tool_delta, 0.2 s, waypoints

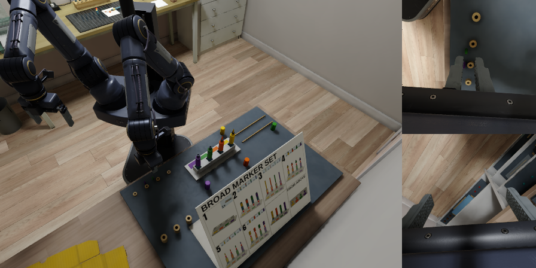R -518 649 564, 0 100 0, 100 0 -9, 110. L -169 776 452, 1 100 1, 63 0 -78, 17. Base. Camera 1726, 1 78 62, 100 -2 0

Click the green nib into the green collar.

R500500500 L491499533500500499500 B500500500
